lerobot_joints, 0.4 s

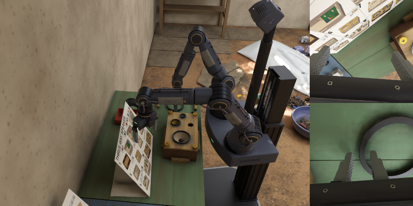R joints -12 31 -34 130 -7 17 -2, 325 -283 25, 0 0 -100, -15 -99 0, 29. L joints -9 39 4 63 -22 83 -37, 569 175 263, 0 0 -100, -80 -60 0, 108. Torso joints 531. Base. Camera 655 1145 1209, -10 -78 -61, -99 13 1
{"right_j1.pos": -12.0, "right_j2.pos": 31.1, "right_j3.pos": -34.2, "right_j4.pos": 130.0, "right_j5.pos": -7.4, "right_j6.pos": 17.5, "right_j7.pos": -1.9, "right_grip.pos": 26, "left_j1.pos": -9.3, "left_j2.pos": 38.5, "left_j3.pos": 3.9, "left_j4.pos": 63.0, "left_j5.pos": -22.1, "left_j6.pos": 83.5, "left_j7.pos": -37.2, "left_grip.pos": 98, "t1.pos": 530.7, "forward.pos": 0.0, "left.pos": 0.0, "turn_left.pos": 0.0}

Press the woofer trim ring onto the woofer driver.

{"right_j1.pos": -10.9, "right_j2.pos": 31.9, "right_j3.pos": -33.5, "right_j4.pos": 129.9, "right_j5.pos": -7.1, "right_j6.pos": 16.5, "right_j7.pos": -2.3, "right_grip.pos": 0, "left_j1.pos": -9.3, "left_j2.pos": 38.5, "left_j3.pos": 3.9, "left_j4.pos": 62.9, "left_j5.pos": -22.1, "left_j6.pos": 83.5, "left_j7.pos": -37.2, "left_grip.pos": 98, "t1.pos": 530.7, "forward.pos": 0.0, "left.pos": 0.0, "turn_left.pos": 0.0}
